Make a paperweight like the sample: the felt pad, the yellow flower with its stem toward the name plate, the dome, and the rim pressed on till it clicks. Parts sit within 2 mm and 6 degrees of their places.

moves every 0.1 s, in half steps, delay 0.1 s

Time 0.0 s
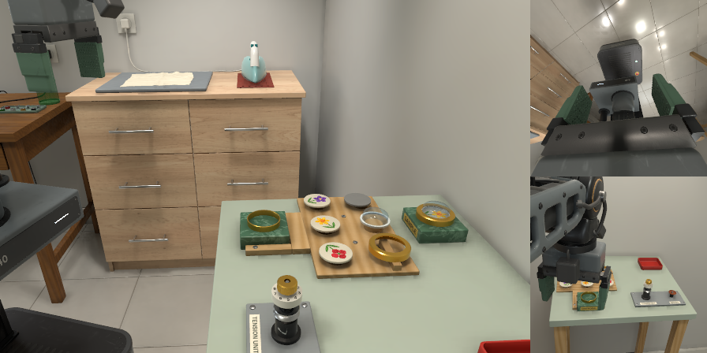C525 R429528390499600500476499403094e350488419

hold
B504500501
B513500502
B526500504
B538500507
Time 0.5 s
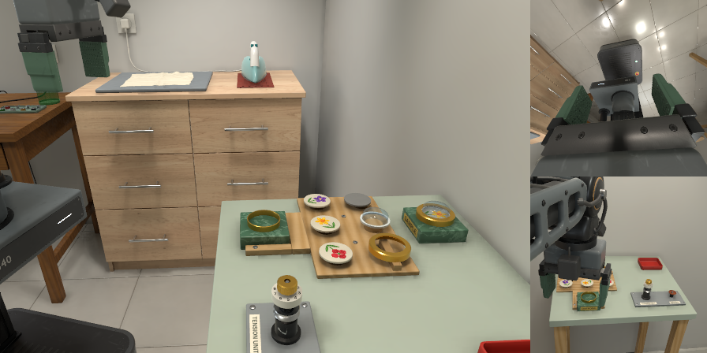C525 R432528389499600500476499403094e353488419

B548500509
B555501510
B560501511
B562501510
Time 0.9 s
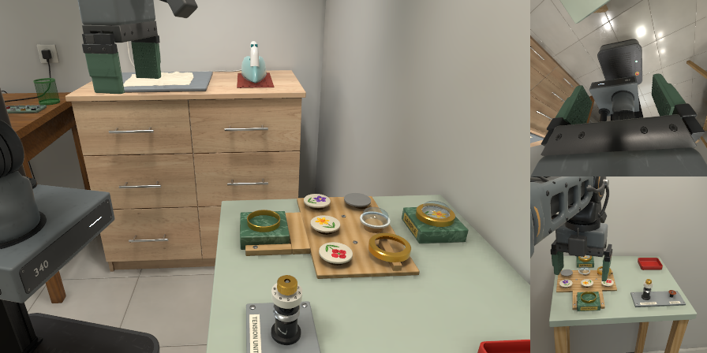C525 R455528387499600500479499402094e372488415

B561501509
B557501509
B550500507
B540500505
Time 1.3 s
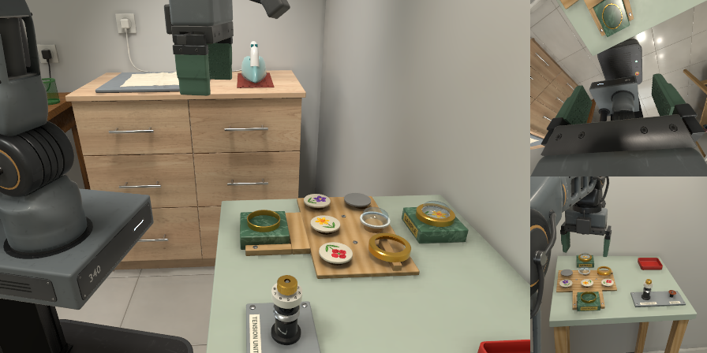C525 R482529385499600500482499402094e399488410

B529500505
B517500504
hold
hold
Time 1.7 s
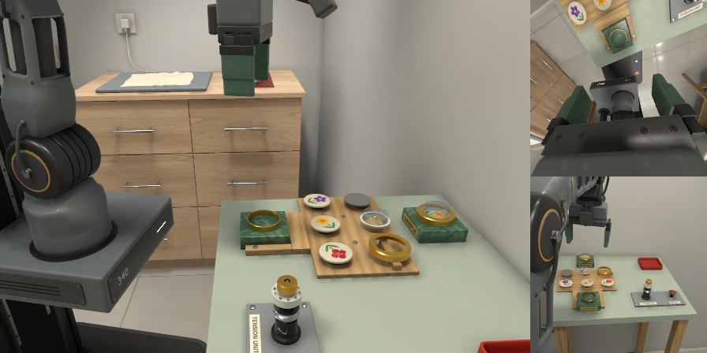C525 R493529384499600500483499401094e413488408

hold
hold
hold
hold
R509502504500500500464
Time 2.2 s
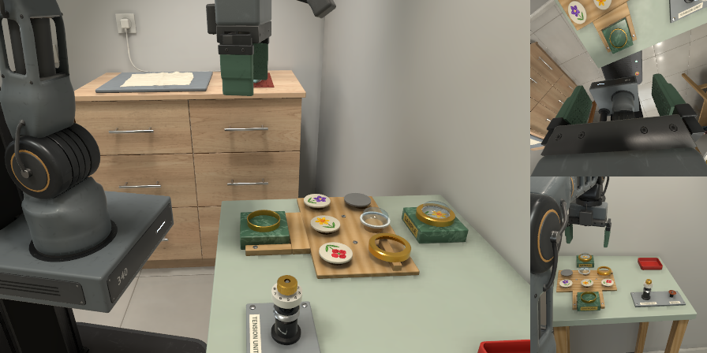C525 R493528384499600500483499401094e413488408

R523506509502500498500
R540514515
R554524520
R565536522
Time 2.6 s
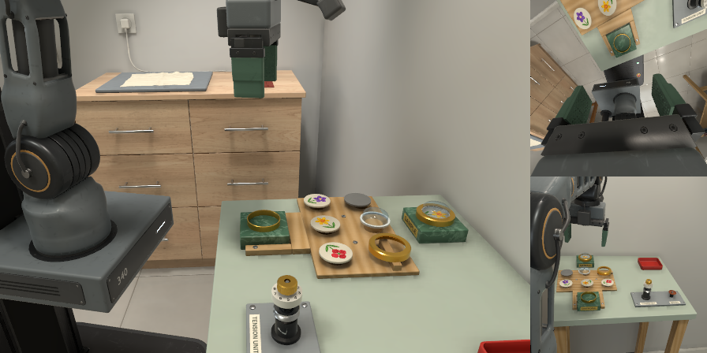C525 R497530386500600500483500401091e416488407

R567546526
R567552526
R569556525
R569562525
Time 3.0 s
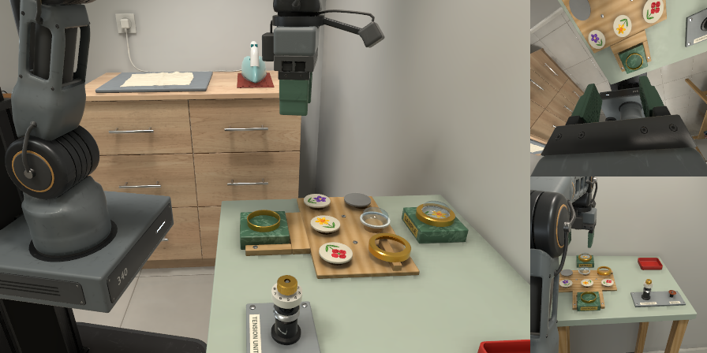C525 R512539391500600500483500401058e429491406

R570568527
R568574528
R567576526
R565576522
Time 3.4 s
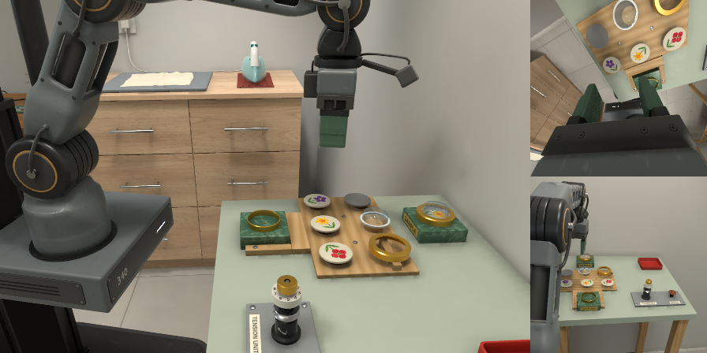C525 R528554397500600500483500401058e444498406

R560574521
R545556516
R527534510
R511514504
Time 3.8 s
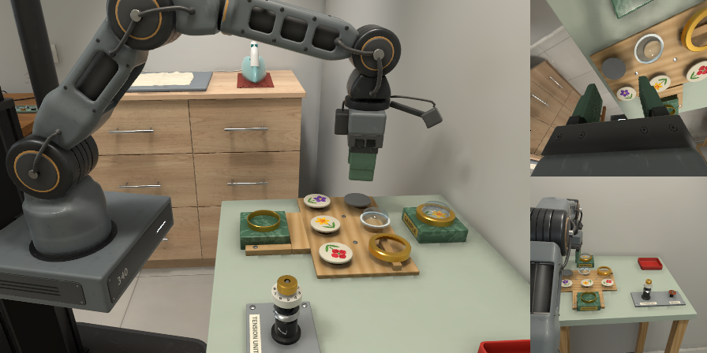C525 R541570402500600500483500401058e457507407

hold
hold
hold
R498514502500500500497
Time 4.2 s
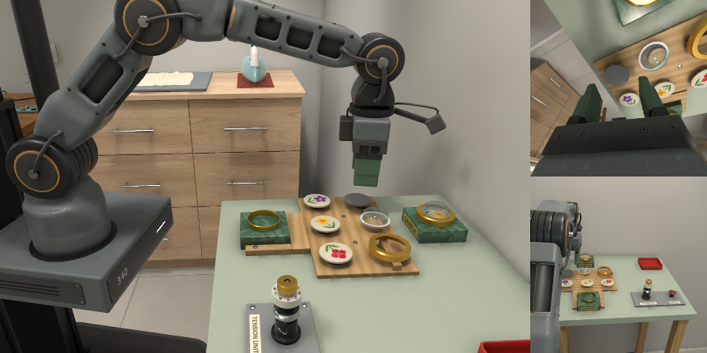C525 R542572402500600500483500401058e459508407

R497530503
R493544506
R493546506
R495538505
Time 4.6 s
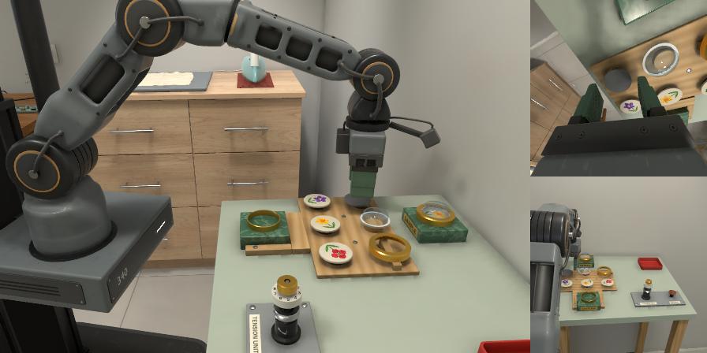C525 R541579403500600500483500401055e459508407

R498526502
R500514500
hold
hold
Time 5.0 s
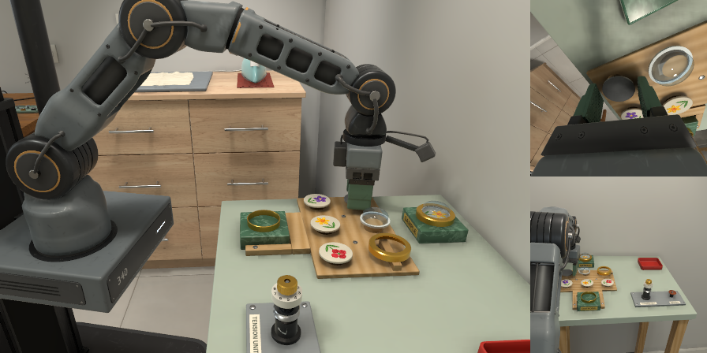C525 R541584403500600500483500401055e460509408

R500500500500502500490
hold
hold
hold
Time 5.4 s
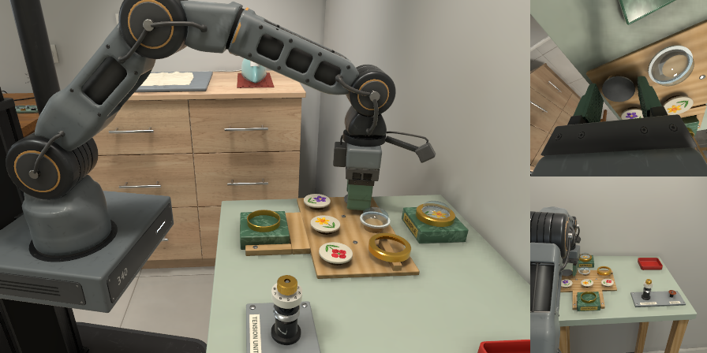C525 R541584403500600500483500402055e460509408

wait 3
R500500500500500500497
hold
hold
R500490500
R498476498
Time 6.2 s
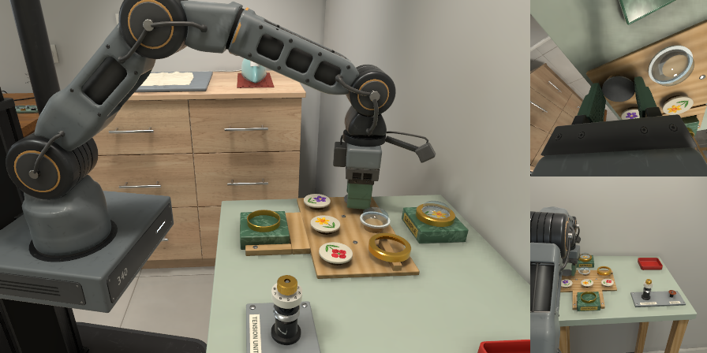C525 R541584403500600500483500402047e460509408

R493462495
R486454491
R467460481
R445476467
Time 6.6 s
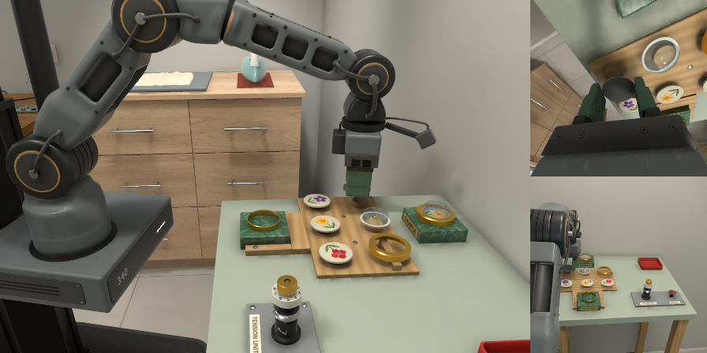C525 R539576402500600500482500402047e457507407

R429488457
R419496453
R415500450
R417500449
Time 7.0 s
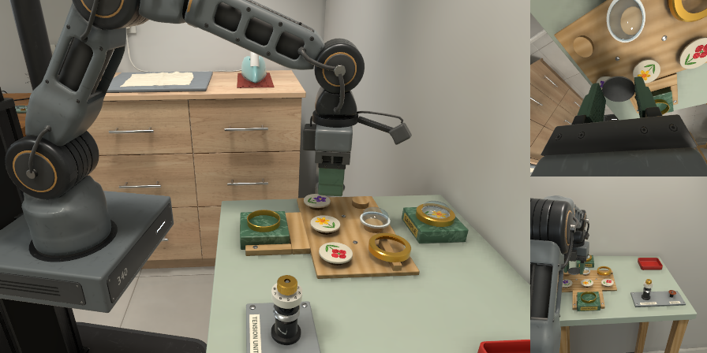C525 R524573394501600500483500402047e444498405

R421498452
R427500457
R446500469
R467500481
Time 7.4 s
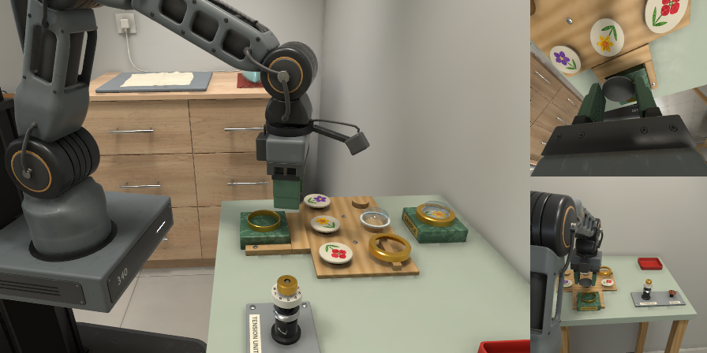C525 R506573384501600500483500402047e430492404

R486500491
hold
hold
hold
hold
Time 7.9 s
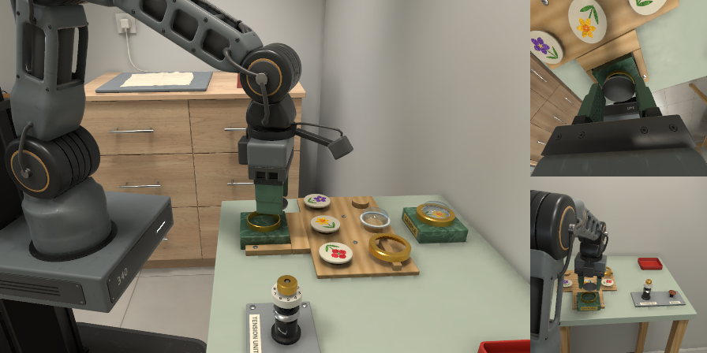C525 R502573381500600500483500402047e427491404

R496508501
R490516502
R486522503
R484526504
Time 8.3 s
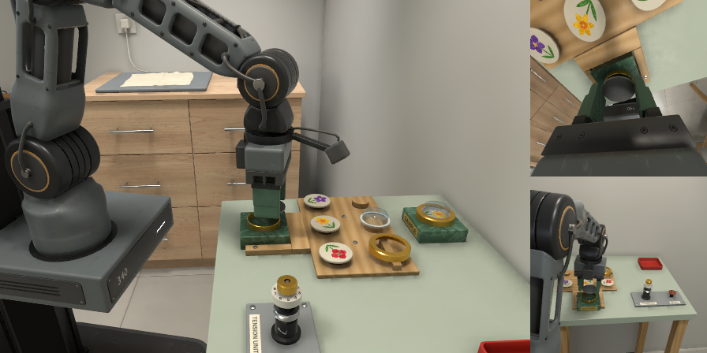C525 R500576382500600500483500402047e427491404

R488522503
R494514501
R498510500
R500508500
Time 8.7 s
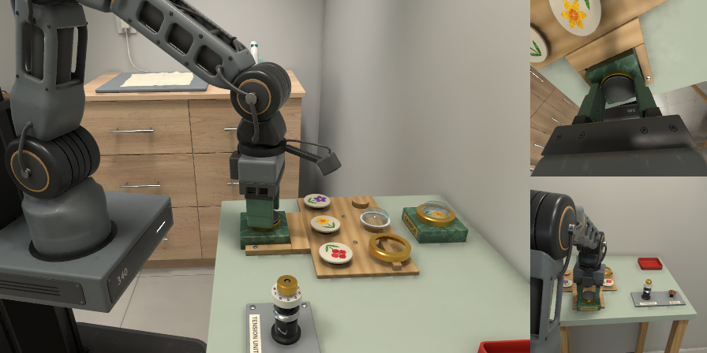C525 R498580382500600500483500402047e427491404

hold
hold
R500502500500498500509
hold
R500502500500500500500
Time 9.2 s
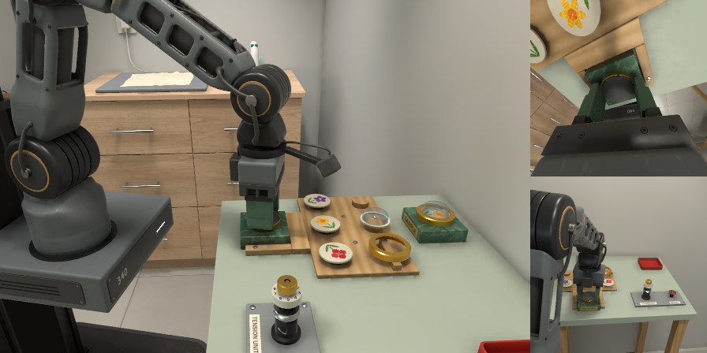C525 R498580382500600500483500401047e427491404

hold
hold
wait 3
R500496500500498500500
R502490500500496500503
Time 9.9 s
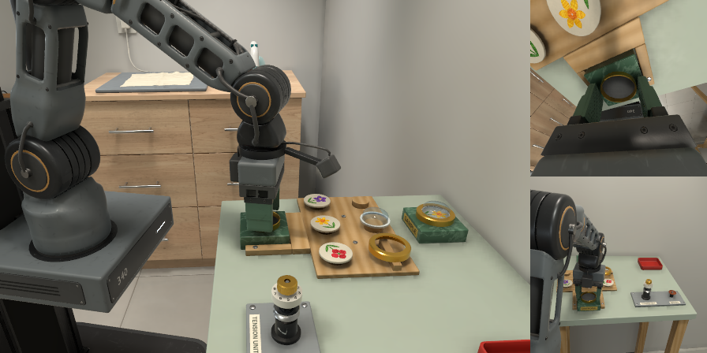C525 R498581382500600500483500401056e427491404

R512484499500490500500
R527482502500484500500
R552488504500480500500
R573496506500478500500
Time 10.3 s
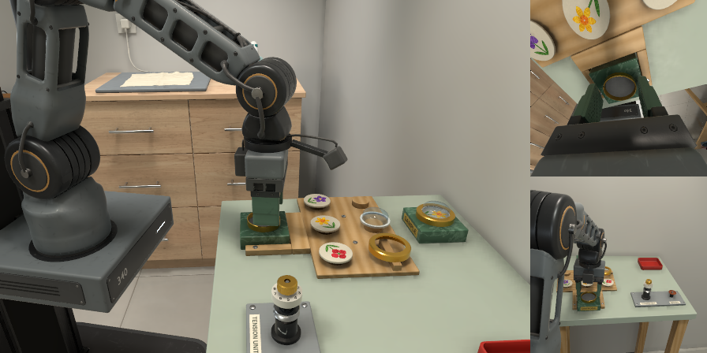C525 R501577382500600500491500400056e428491403

R581502506500478500500
R579504506500480500500
R559504505500484500500
R535504502500488498500
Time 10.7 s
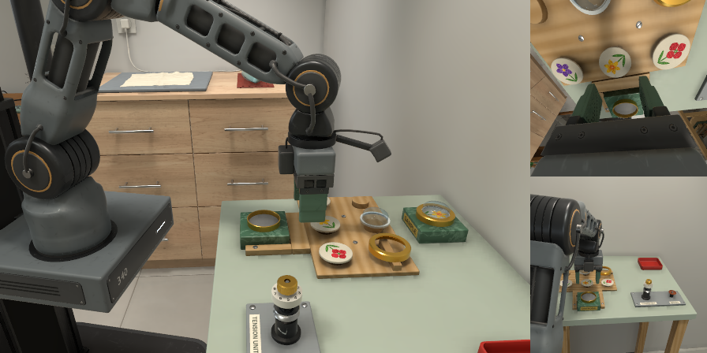C525 R518577383499600500507500400059e442497402

R516500500
hold
hold
R498500500500500500500
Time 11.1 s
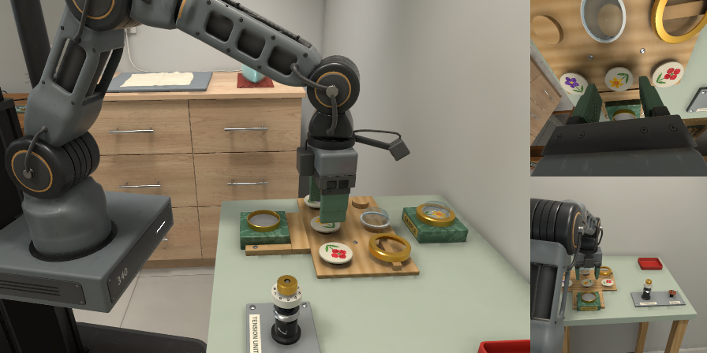C525 R523578384500600500512500401059e446499401

R500502500500500500496
R500514498
R500526498
R500528498
R500522498
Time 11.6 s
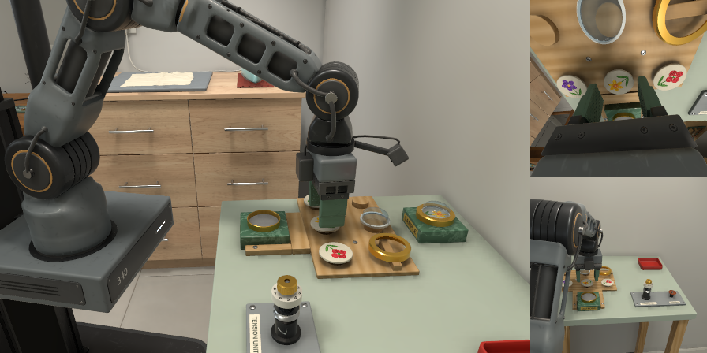C525 R523581383500600500512500401055e446499401

R500512500
R500506500
hold
hold
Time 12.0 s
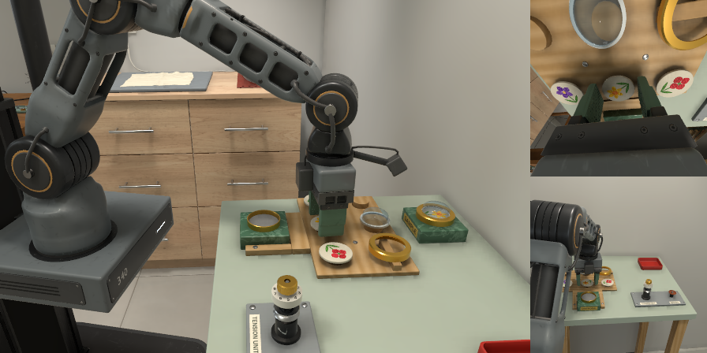C525 R523584383500600500512500401055e448500401

R500500500500500500490
hold
hold
hold
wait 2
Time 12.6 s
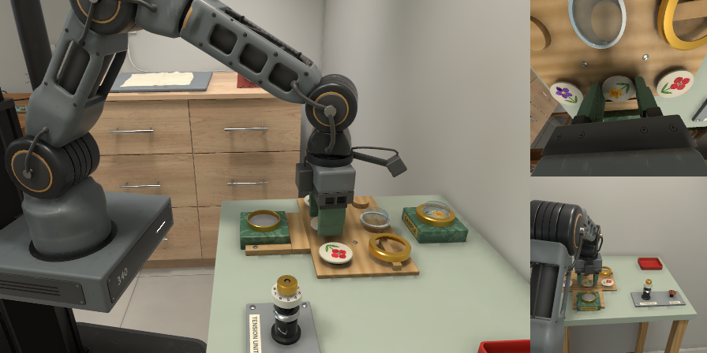C525 R523584383500600500512500401047e448500401

hold
R500500500500500500497
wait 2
R500490500500504500500
R500478500500512500500
R498468500500534500500
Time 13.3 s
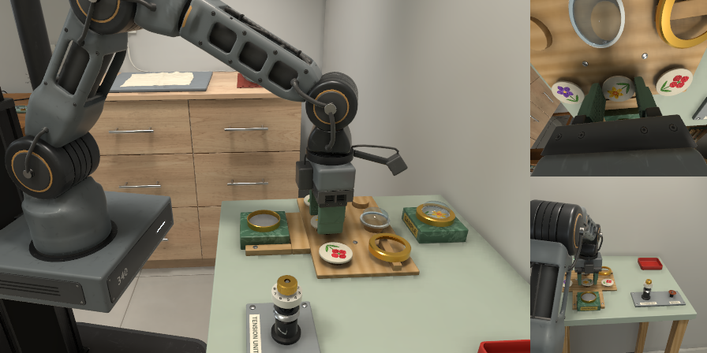C525 R523583383500600500510500400047e447500401

R492464500500560502500
R481472498502578502500
R471484498502586500500
R465494498500588500500
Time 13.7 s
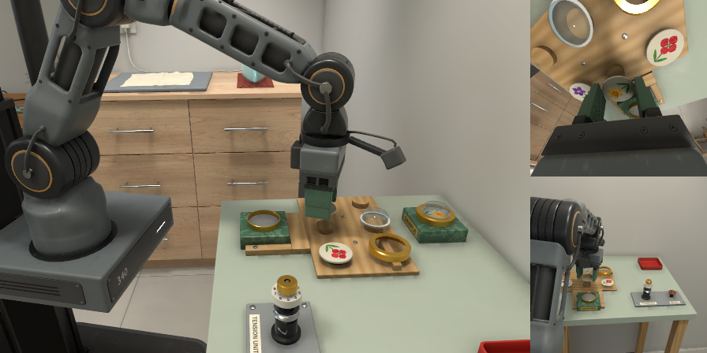C525 R520576383500600500462500407047e444498401

R458498497500590502500
R456500496500590502500
R456500498500590500500
R456500498500590500500
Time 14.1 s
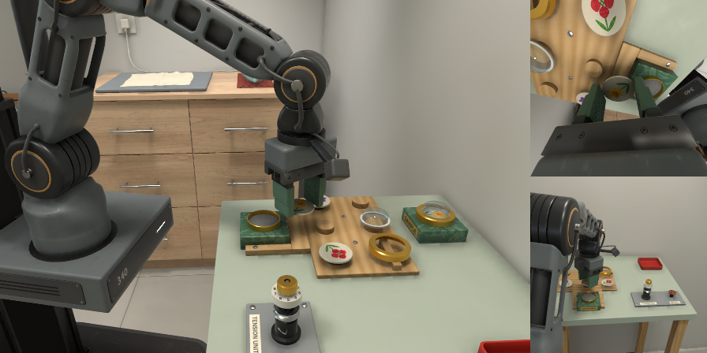C525 R511576383500600500412500452047e436494402

R456500498502590502500
R458500497502590500500
R462500496500586500500
R471500498500566502500
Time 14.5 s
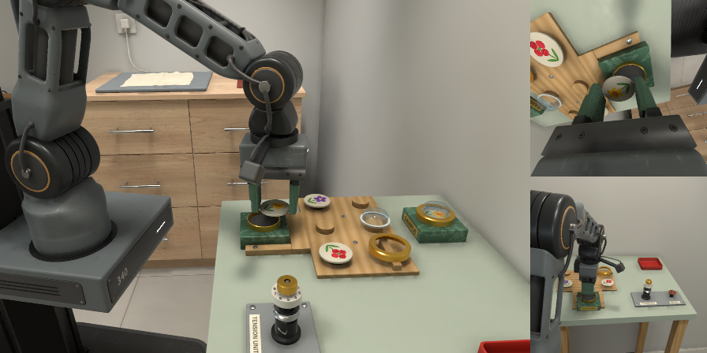C525 R501576382500600500402500519047e428491403

R484500500500544502500
R492500500500524500500
hold
hold
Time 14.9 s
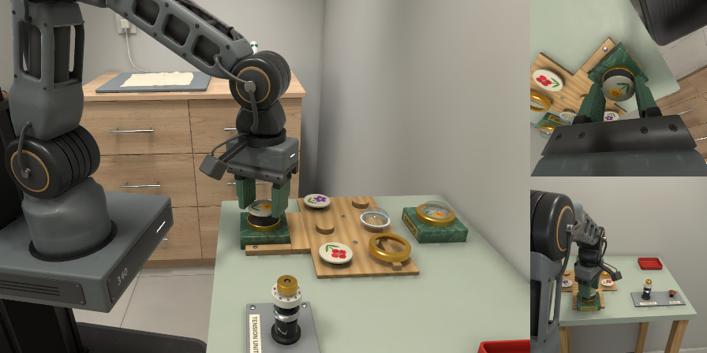C525 R498576382500600500412500547047e425490404

hold
R500508500
R500518500
R502520500
R500514500
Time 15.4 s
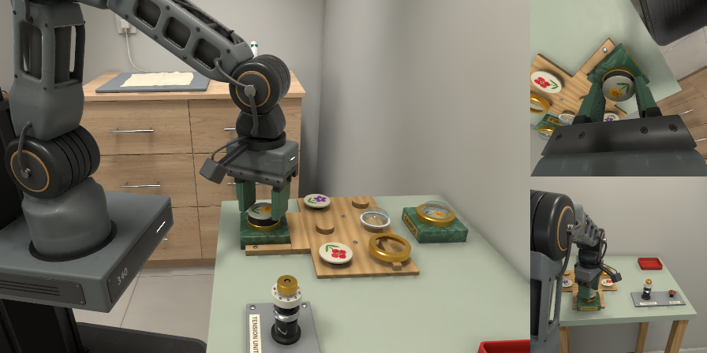C525 R498578382500600500412500547047e426490404

R500510500
R500506500
hold
hold
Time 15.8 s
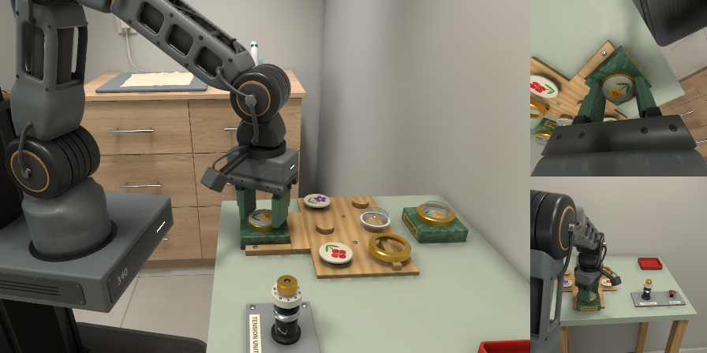C525 R498580382500600500411500546047e427491404

R500500500500500500509
hold
hold
hold
hold
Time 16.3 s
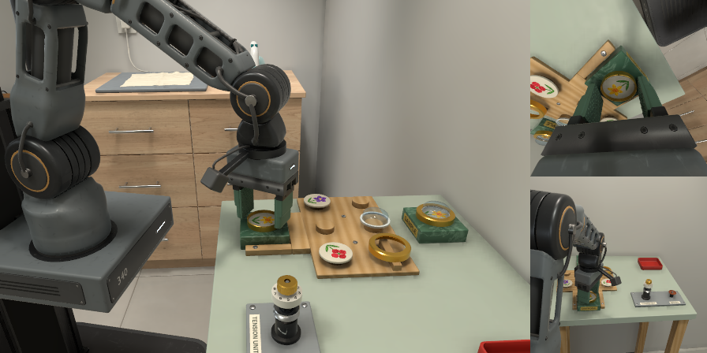C525 R498580382500600500411500546056e427491404

hold
R500496500
R502490500
R513486501500500500503
R527484502
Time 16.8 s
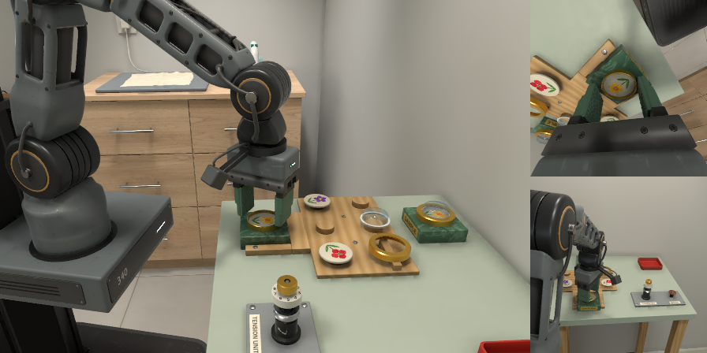C525 R499579382500600500411500547056e426491404

R552488502
R573494506
R586500507
R588500507
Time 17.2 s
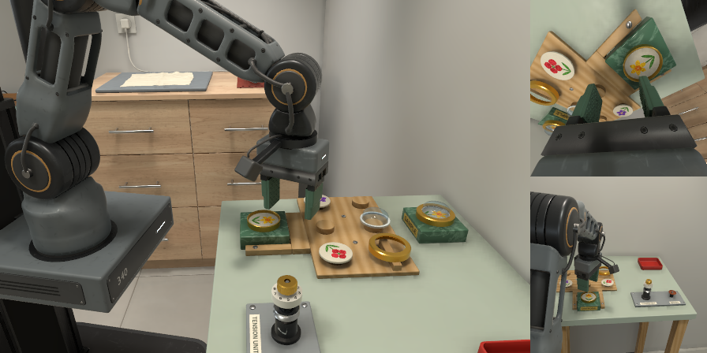C525 R512577383500600500411500547059e434493403

R590500506
R590500506
R588502507
R579502506
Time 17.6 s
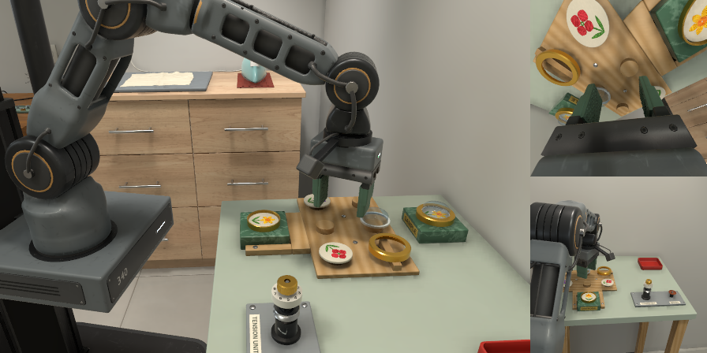C525 R532577384500600500412500547059e450502401

R558500503
R535500502
R515500503
R504500501
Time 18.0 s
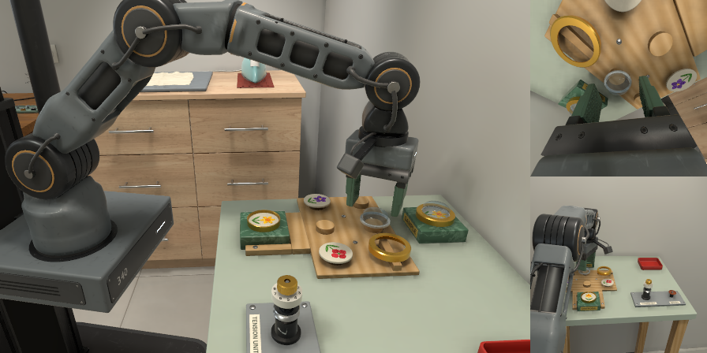C525 R543577385500600500412500547059e461511400

hold
hold
R503516503500500500496
R506532507
R505534505
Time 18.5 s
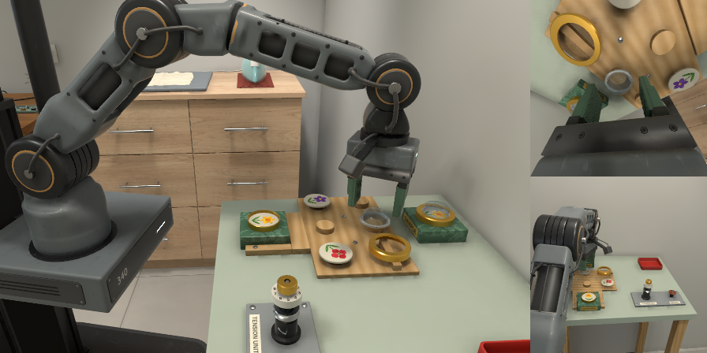C525 R543578385500600500412500547059e462512400

R500524502
R500514502
R500508502
hold
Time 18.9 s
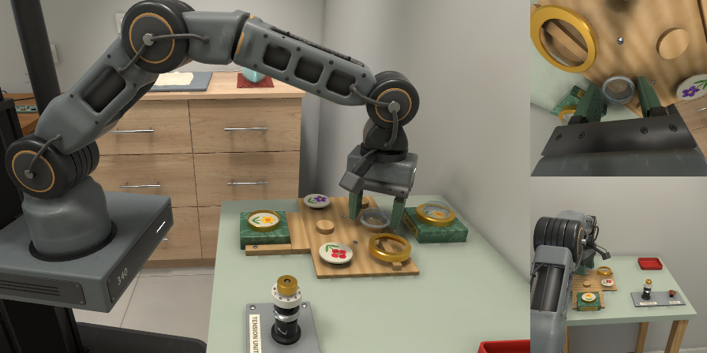C525 R544584386500600500412500547055e463513400

hold
R500500498500500500490
hold
hold
hold
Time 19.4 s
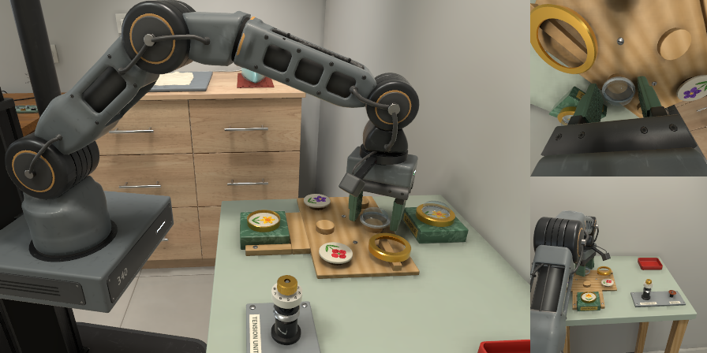C525 R544584386500600500412500547055e463513400

hold
hold
hold
R500498500500500500497
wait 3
R500490500
